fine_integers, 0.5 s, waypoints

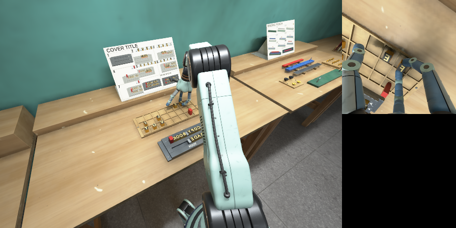R 400 -413 38, 8 17 -98, -38 -90 -19, 67, tips 0 -87 145, 16 8 147, -17 9 148. Base. Camera 28 145 577, 45 -57 -69, -78 -62 0
40018,-41264,3800,-28946,5849,-666,6704,0,-8748,14466,1594,850,14708,-1667,915,14753,0,0,0

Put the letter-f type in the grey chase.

34985,-35283,6940,-29094,5758,-1201,5240,0,-8768,14457,819,713,14404,-839,860,14452,1,-1,0
